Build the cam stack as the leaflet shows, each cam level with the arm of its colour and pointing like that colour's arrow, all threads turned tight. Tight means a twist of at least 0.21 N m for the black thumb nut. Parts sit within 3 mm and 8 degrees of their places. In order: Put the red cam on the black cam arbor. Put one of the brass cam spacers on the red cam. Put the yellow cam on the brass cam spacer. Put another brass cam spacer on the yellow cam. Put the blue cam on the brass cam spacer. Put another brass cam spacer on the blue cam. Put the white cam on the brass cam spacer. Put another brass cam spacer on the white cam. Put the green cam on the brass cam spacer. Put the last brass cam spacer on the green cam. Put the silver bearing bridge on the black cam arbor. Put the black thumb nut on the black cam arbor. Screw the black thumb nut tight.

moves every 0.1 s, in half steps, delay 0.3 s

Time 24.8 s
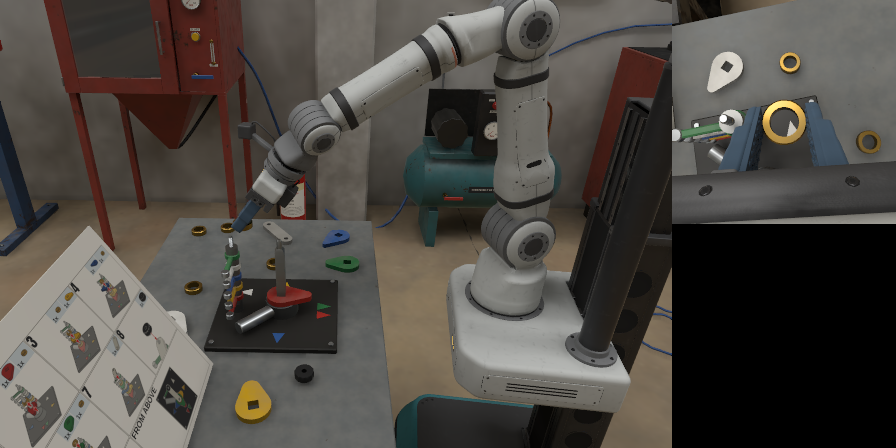C528 R460612451442581508513499599033e576528470

R538492473
R516498488
hold
R500500500
hold
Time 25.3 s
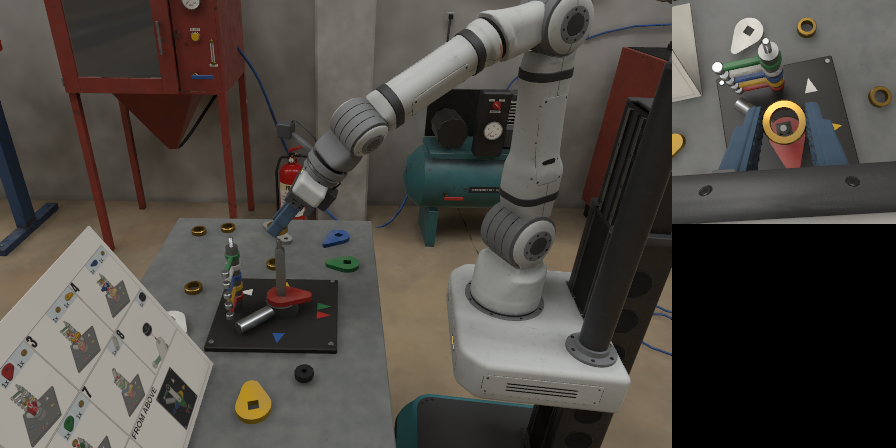C528 R474609442441581508513499599033e587527472

hold
R500512500
R500526498498500500492
R500538498
R500538500
R500534500
R500534500
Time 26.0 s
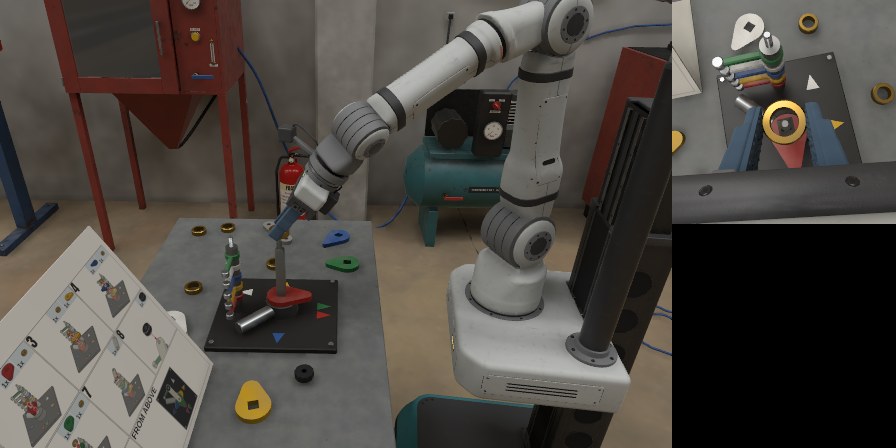C528 R474613441442581508513500599033e585527471

R500540500500498500504
R500552500
R500562500
R500570500
R500572500
